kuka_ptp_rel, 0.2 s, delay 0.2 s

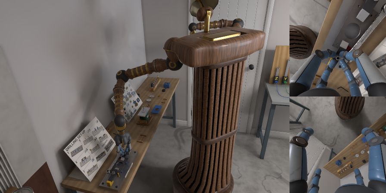R joints 62 104 -77 131 109 -90 25, 497 -229 532, 0 0 -100, 71 71 -1, 195, tips 0 -110 179, 109 0 179, 0 109 179, -109 0 179. L joints 43 76 121 107 -66 -66 140, 42 732 89, 0 0 -100, -48 88 0, 23, tips 0 22 178, 21 0 179, 0 -21 179, -21 0 179. Torso joints 526. Base. Camera -1193 1048 1195, 82 -35 -46, -43 -90 -8

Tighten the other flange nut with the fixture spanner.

L: PTP_REL {A1 -0.13, A2 -0.03, A3 0.02, A4 0.04, A5 0.06, A6 -0.01, A7 0.06}
L: GRIP(23.4)
